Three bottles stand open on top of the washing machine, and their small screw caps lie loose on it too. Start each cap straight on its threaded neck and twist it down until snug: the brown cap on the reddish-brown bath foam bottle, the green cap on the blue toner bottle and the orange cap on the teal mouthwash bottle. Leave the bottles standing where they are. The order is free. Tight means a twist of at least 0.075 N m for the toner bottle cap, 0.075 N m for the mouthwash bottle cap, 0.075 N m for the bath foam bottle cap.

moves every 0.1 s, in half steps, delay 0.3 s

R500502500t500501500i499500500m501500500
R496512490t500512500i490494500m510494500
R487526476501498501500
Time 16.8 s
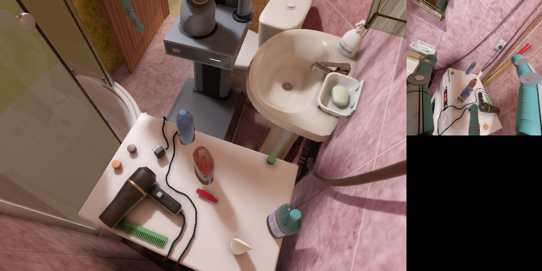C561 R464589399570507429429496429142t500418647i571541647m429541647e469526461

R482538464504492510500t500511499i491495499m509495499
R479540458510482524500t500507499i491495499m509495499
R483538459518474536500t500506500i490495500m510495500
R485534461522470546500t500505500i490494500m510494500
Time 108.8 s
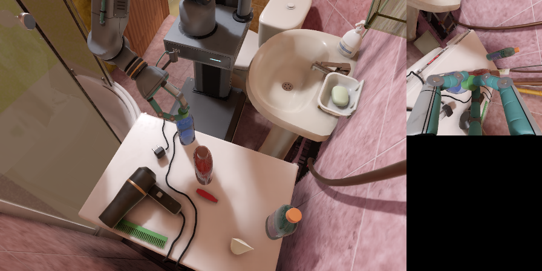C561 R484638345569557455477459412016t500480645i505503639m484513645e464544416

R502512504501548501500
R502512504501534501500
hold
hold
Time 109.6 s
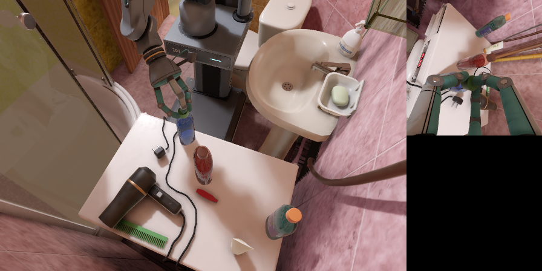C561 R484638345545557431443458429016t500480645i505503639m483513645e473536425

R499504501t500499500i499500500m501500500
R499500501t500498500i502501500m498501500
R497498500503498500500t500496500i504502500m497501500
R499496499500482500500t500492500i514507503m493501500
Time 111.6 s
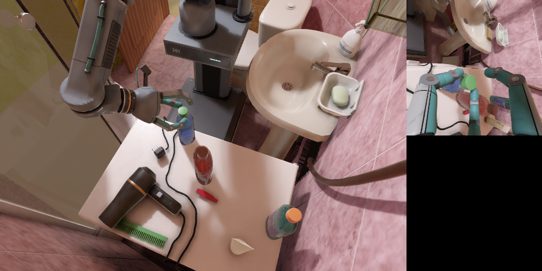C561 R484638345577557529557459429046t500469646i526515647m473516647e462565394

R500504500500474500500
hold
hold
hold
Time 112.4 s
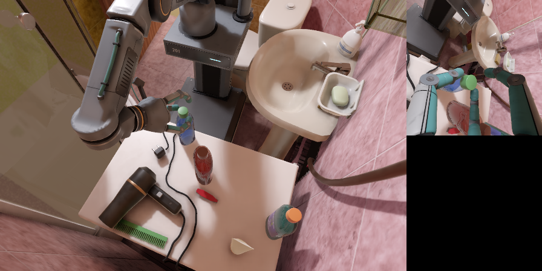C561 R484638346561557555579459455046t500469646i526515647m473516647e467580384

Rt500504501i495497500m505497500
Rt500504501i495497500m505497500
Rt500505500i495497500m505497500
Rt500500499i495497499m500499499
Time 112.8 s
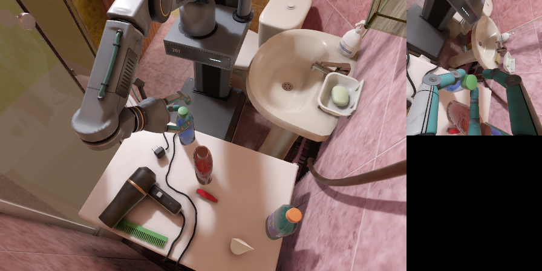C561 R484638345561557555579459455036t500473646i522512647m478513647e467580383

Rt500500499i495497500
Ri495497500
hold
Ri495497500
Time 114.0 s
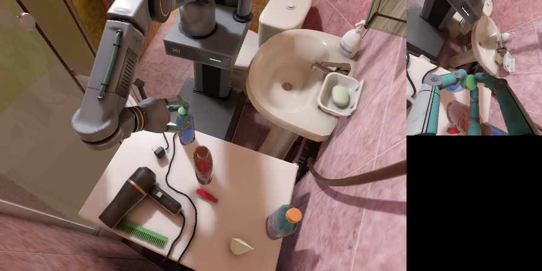C561 R484638345561557555579459455023t500475647i507504648m479512647e467580383

R499512501500526500500m536476469
R499512501500542500500i465480463
R497512503500552500500m535475469
R497512503499558501500
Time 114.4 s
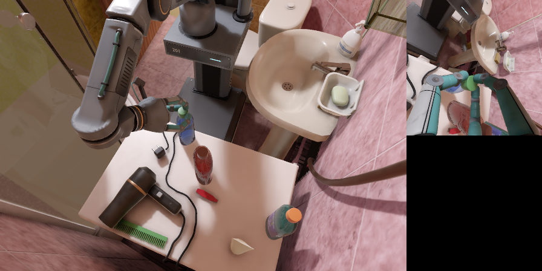C561 R484638346562557554578459453017t500479645i505503645m483513645e467579384

R497512503499560501500
R499512504499560501500
R499512504499562501500
R499512504500562503500
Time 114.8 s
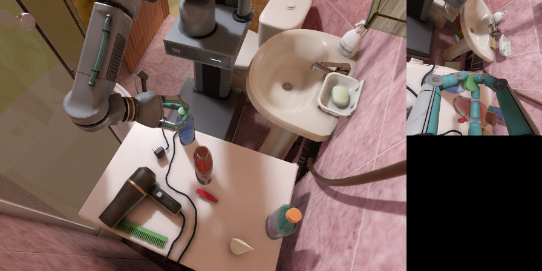C561 R484639346575557534562459433016t500479645i505504645m483513645e463571390

R499512504500562503500
R499512504501562501500
R499512504500562500500
R499512504500562500500t500529483m535474469
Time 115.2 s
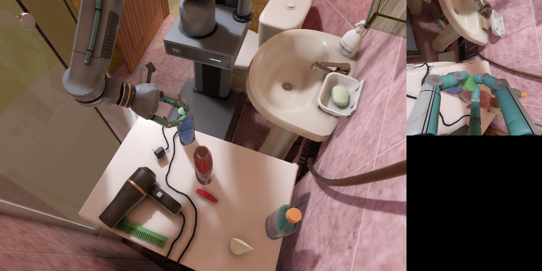C561 R485639345582557508536459417016t500479645i505504645m483513645e460561398

R500512506500562503500
R502512504500562503500
R502512504501562501500
R502512504501562501500
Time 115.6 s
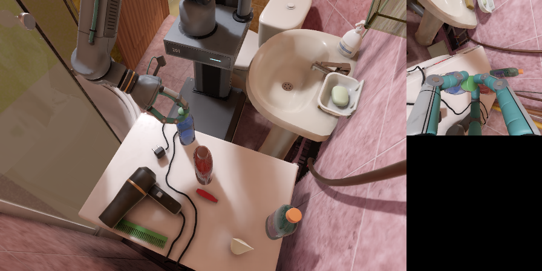C561 R484639345581556480507458409016t500479645i505504645m483513645e460552407

R502512504501562501500m535473468
R502512504503562503500
R502512504503560503500
R502512504503556503500
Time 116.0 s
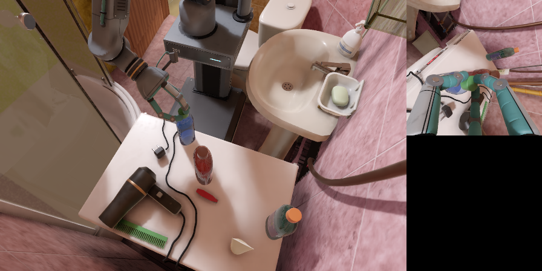C561 R484639345570556455477458412016t500479645i505504645m483513645e464544416

R502512504501548501500
R502512504501534501500
hold
hold
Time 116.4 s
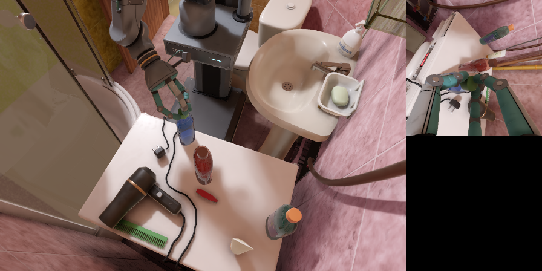C561 R484639345552556436451459424016t500479645i505503645m483513645e469538422

R499512501503504500500
Ri465481463m534472468
hold
Rt500522488i471484474m529480478
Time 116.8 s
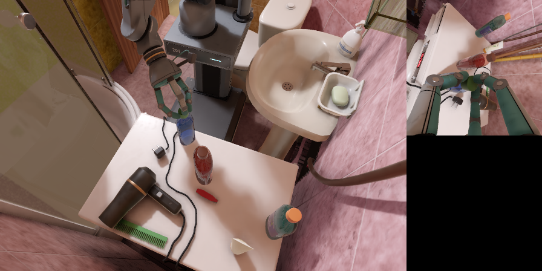C561 R484639345544556430442458430016t500479645i505504645m483513645e472536425

R500508503t500508497i489494493m511491495
R500504503t500499500i501500500m499500500
R499500501t500497500i502501500m497501500
R499498501501496501500t500495500i503502500m496501500
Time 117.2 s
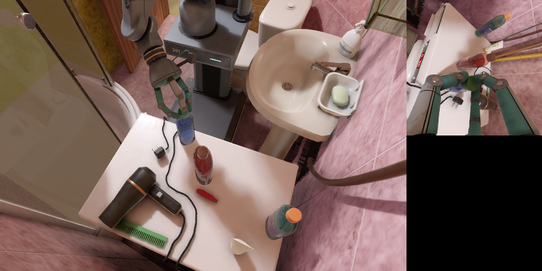C561 R484639345544556430442459430017t500479645i505504645m483513645e473536425

R499496499500480500500t500488501i520511500m490503500
R497498497500462500500t500488501i524513499m489503500
R496500496500442500500t500495501i517509500m494501500
R494502497500428500500t500502500i507503500m499499500
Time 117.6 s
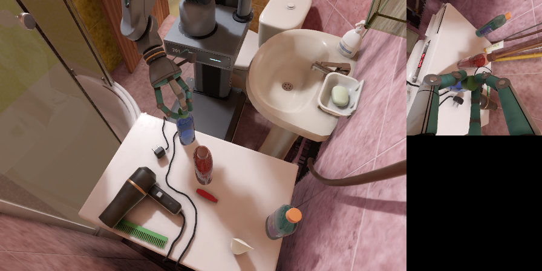C561 R484638345545557431443459429025t500475645i509506646m479515646e473536425

R494502497500420500500t500503501i500500501
R494504497501416501500
R494504497501416501500
R496504499501416501500
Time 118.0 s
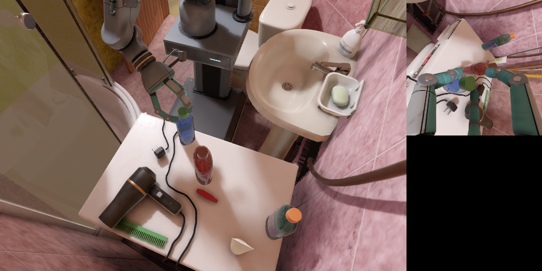C561 R484638344564557447467458415049t500468646i528516646m472516646e468539421

R497504497500416500500
R497504497500414500500
R498504496500414500500
R498504496500414500500
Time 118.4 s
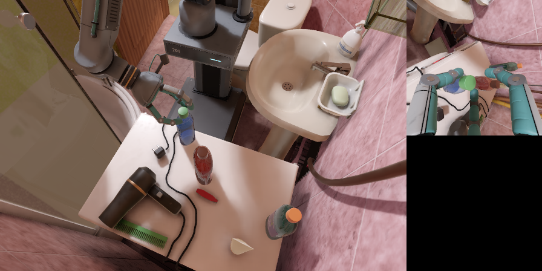C561 R484638345580557481508459409047t500469647i527516647m473516646e462549410

R501504496500414500500
R501502496500416500500
R503502497500422500500
R501502499500432500500
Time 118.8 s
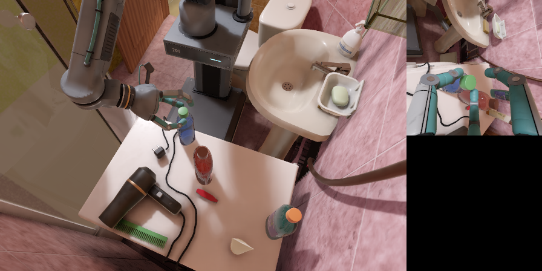C561 R484638345580557520549459423047t500469647i527516647m473516646e461562397

R501504499500454500500
R500504500500474500500
R499504501
hold
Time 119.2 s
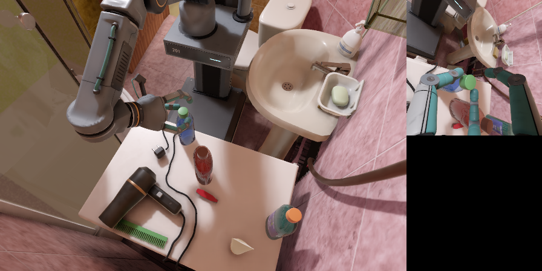C561 R484638345565557550576459449047t500469647i527516647m473516646e465576386

hold
hold
Rt500506500i496497500m503498501
R499504501
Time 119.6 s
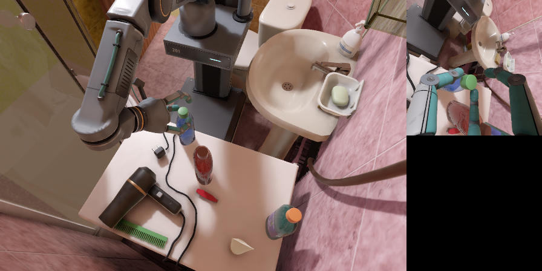C561 R484638345561557555579459455047t500469647i527516647m473516646e467580383

Rt500506499i496497500m504498500
Rt500506500i496498500m505497500
Rt500506500i496498500m505497500
R501502501i496498500m505497500
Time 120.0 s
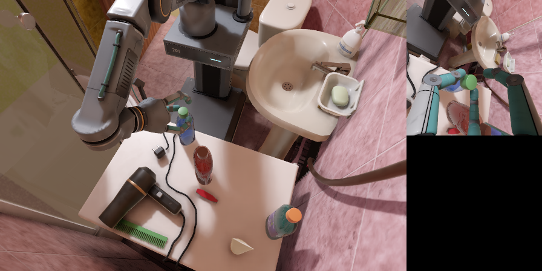C561 R484638345561557555579459455039t500474647i524513647m475514647e467580383

Rt500499500i496498500m500500499
Ri496498500
Rt500499499i496498500
Ri495497500
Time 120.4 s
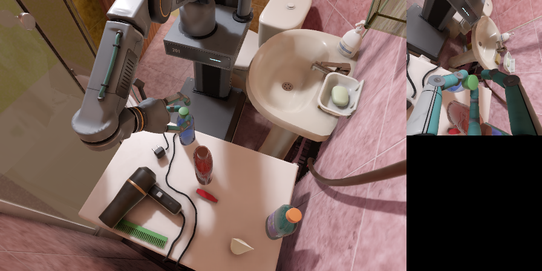C561 R484639345561557555579459455031t500478647i520511647m478513648e467580383

hold
Ri495497500
Ri495497500
Ri495497500
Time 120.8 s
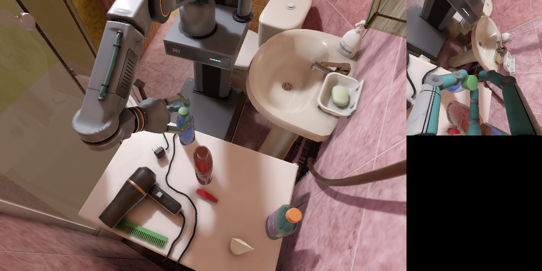C561 R484639345561557555579459455029t500476647i515509647m477513646e467580383

R500502500i495497500
R500504500i495497500
R499508501
R500510503500502500500t500511496i486492491m513492495
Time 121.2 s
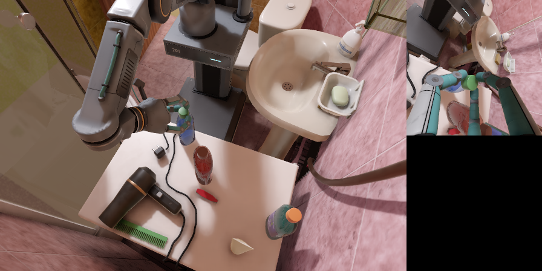C561 R484639345561557555579459455025t500476647i510505647m477513646e467580383

R500510503500514500500t500508497i490494493m509494497
R500510503500528500500t500505498i492495494m505497498
R499510504500542500500i491495494m505496498
R496510504499552501500t500505498i489494493m506495497
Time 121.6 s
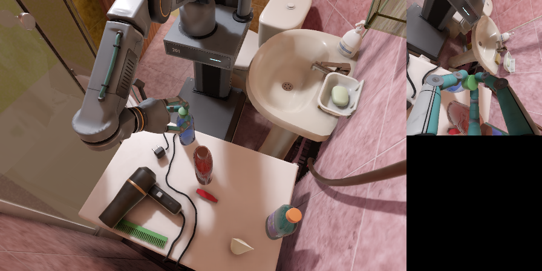C561 R484639346561557555579459454021t500478646i508505648m479513646e467580383

R496510504499558501500t500506498i487493493m507493497
R497512506499560501500i486492492m508492496
R499514504499560501500t500507498i485491491m509492496
R499518504501560501500t500508497i484491490m510491495
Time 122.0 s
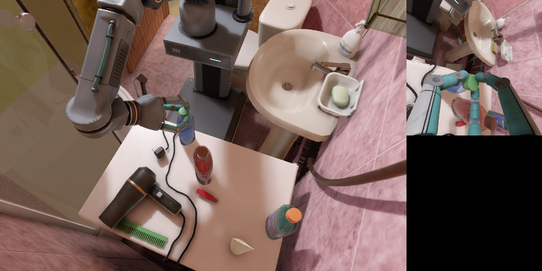C561 R484639345572557540567459438022t500479646i509505647m480514646e464574387

R500520506501562501500t500509497i483490489
R500522506501562501500t500510496m512490494
R500522506500562503500t500510495i482489488m513489493
R502522504500562503500t500511495i480488487m514488492
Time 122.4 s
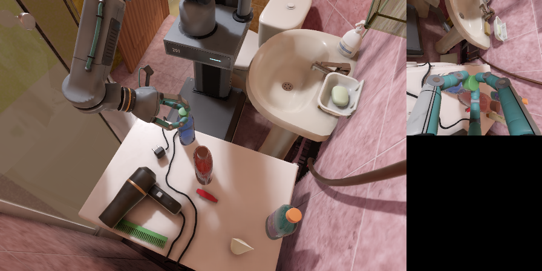C561 R484640345581557515543458420021t500479645i510506647m481514646e461564396

R502522504501562501500
R503520506501562501500t500511495i478486486m515486491
R503520503501562501500t500512495i477486485m516485491
R503520503503562503500t500513494i476485484m516485490
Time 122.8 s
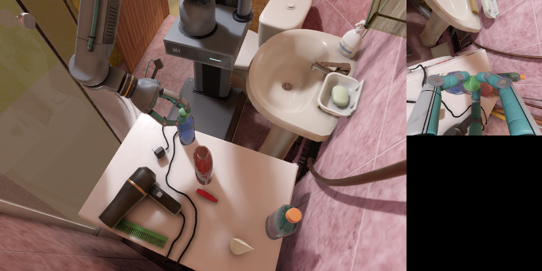C561 R484640345582556487515458410021t500481644i511507647m482516645e460554405

R503520503503562503500t500514494i475485483m517484489
R503520503503562503500i474485482m518484488
R503520503503562503500t500515493i473484481m519483488
R503520503503562503500t500516492i472484480m520482487
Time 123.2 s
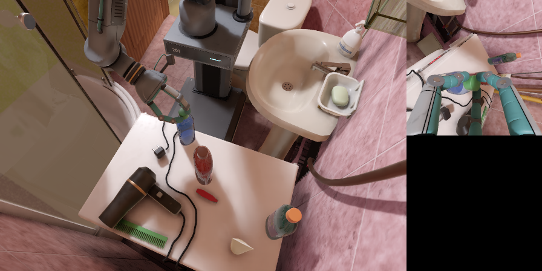C561 R484640345573556461484458410021t500481644i511506647m483516645e462546413

R500520503503558503500
R500520503503550503500t500517491i470483478m521481485
R499520501503534503500t500518491i470483477m522480484
Ri469482476m523480483
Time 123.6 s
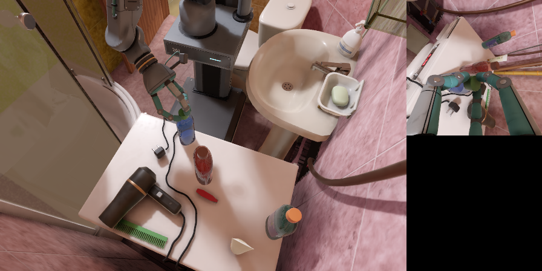C561 R485640345557556440456459420020t500482644i511506647m483517645e467540420

Rt500519490i468482475m524479482
Rt500520489i467481474
Rt500521489i466481473m525478481
Ri466480472m526478480
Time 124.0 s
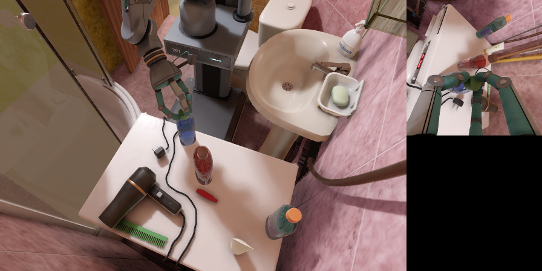C561 R485640345546555431443458429020t500482644i511506646m484517645e471537423

R497518500t500517492i472484481m521483486
R496510502t500506498i490494495m507494497
R496502502t500499500i501500500m499500500
R496494502t500497500i502501500m497501500
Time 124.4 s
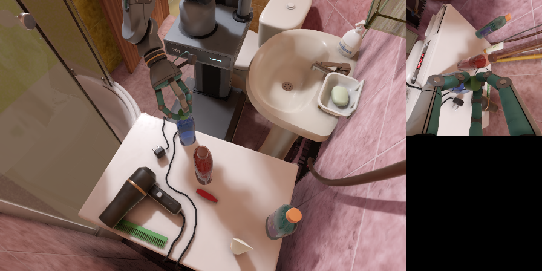C561 R485640345546555430443458429020t500482644i511506646m484517645e472537423

R496484502503502503500t500495500i504502500m496502500
R489472514t500483501i520512499m486504500
R481458532t500483501m486502500
R473436552t500490501i514508499m492499500
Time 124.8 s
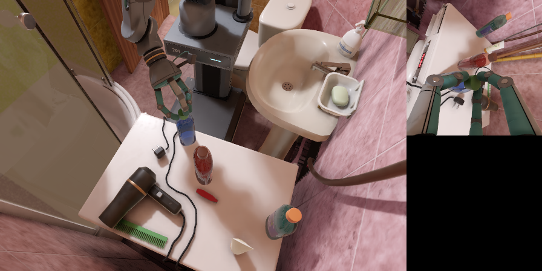C561 R484640345545556431442459429024t500480645i513507647m482518646e472536424

R475418567t500499501i505503500m497497500
R498410581t500502501
R522414590
R533424590
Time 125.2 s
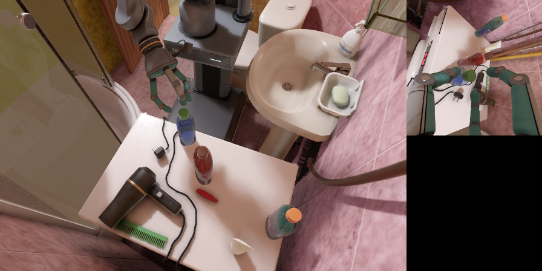C561 R481632350544557431442459429056t500464646i530518646m470520646e474533431

R530432584
R519444570
R513456553
R506474534
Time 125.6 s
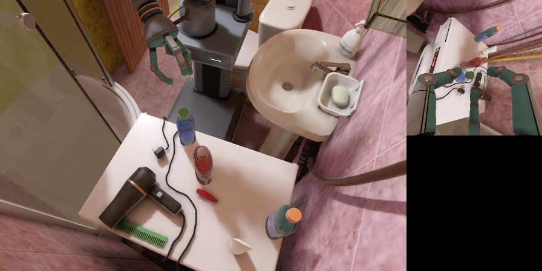C561 R484618364544557431442459430054t500465647i531518646m469518646e482525451

hold
hold
hold
hold
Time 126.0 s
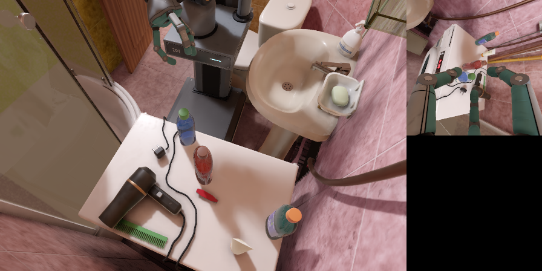C561 R486611372544557431442459430054t500465647i531518646m469518646e490523465

hold
hold
hold
R499502499
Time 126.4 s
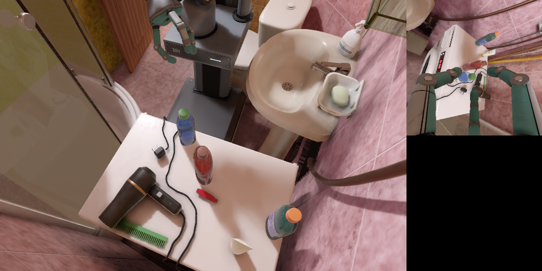C561 R486611373544557431442459429054t500465647i531518646m469518646e490523466

hold
hold
hold
hold
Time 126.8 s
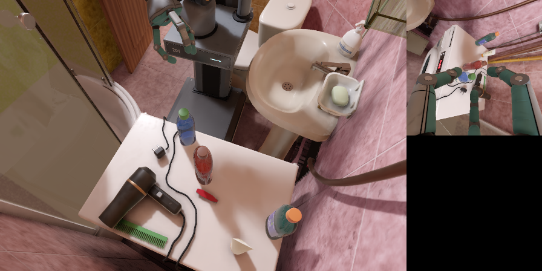C561 R486611372544557431442459429054t500465647i531518646m469518646e490523465

hold
hold
hold
hold
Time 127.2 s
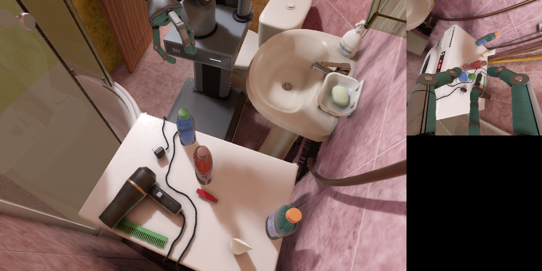C561 R486611372544557431442459429054t500465647i531518646m469518646e490523465

hold
hold
hold
hold
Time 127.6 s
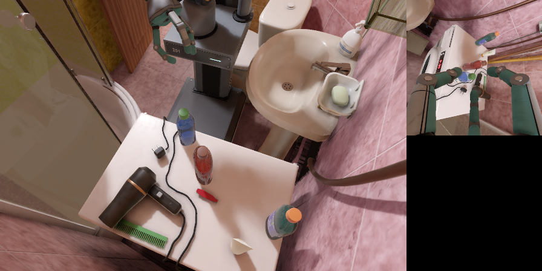C561 R486611372544557431442459429054t500465647i531518646m469518646e490523465

hold
hold
hold
hold
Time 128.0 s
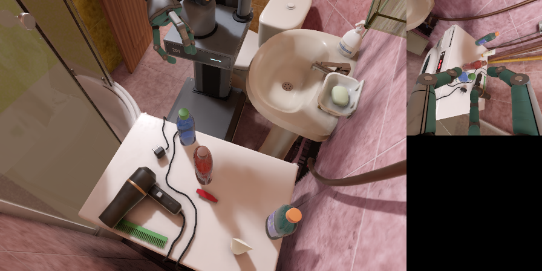C561 R486611372544557431442459429054t500465647i531518646m469518646e490523465

done
